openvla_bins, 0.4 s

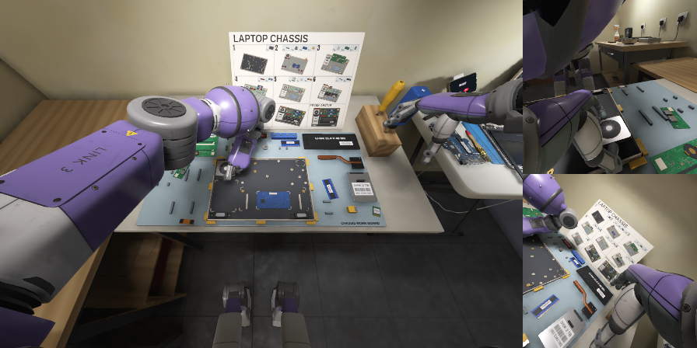R 334 -80 399, 0 50 86, -33 -82 47, 96, tips 15 -12 123, 21 106 124, 4 106 125, -13 107 122. L -117 -16 576, -51 46 72, 1 -84 54, 31, tips 16 -16 108, 16 -78 109, 6 -45 63, -10 -43 56. Base. Head 0 60. Camera 511, 0 -50 -87

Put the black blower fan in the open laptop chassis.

128 128 128 128 128 128 255 128 128 128 128 128 128 128 128 128 128 128 128 128 130 132 128 129 126 41 128 128 128 128 128 128 128 128 128 128 128 128 128 128 128 128 128
